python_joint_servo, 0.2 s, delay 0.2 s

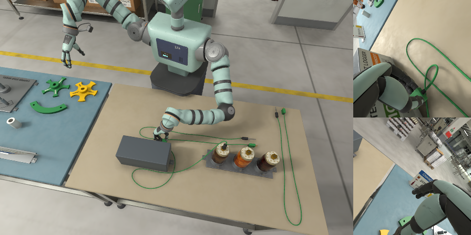R joints 24 126 -1 116 128 -67 52, 420 -360 316, 0 0 -100, 100 0 0, 81, tips 13 -10 103, 18 89 104, 3 90 105. L joints 52 41 -37 101 93 -103 11, 504 144 45, 8 31 -95, -34 90 27, 14, tips 13 -25 104, 16 -50 104, 3 -52 105. Torso joints 262. Base. Camera 866 378 916, -50 -22 -84, -43 90 1
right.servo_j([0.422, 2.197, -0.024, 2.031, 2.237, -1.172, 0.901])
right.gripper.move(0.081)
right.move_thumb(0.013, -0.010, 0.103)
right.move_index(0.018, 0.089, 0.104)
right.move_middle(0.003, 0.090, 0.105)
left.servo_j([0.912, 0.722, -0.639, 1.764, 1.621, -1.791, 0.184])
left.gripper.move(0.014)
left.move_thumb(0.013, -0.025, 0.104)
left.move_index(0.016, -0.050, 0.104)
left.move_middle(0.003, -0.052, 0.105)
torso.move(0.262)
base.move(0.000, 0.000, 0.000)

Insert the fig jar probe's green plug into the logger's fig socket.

left.servo_j([0.934, 0.712, -0.643, 1.717, 1.629, -1.795, 0.163])
left.gripper.move(0.000)
left.move_thumb(0.015, -0.049, 0.094)
left.move_index(0.016, -0.036, 0.098)
left.move_middle(0.003, -0.045, 0.102)
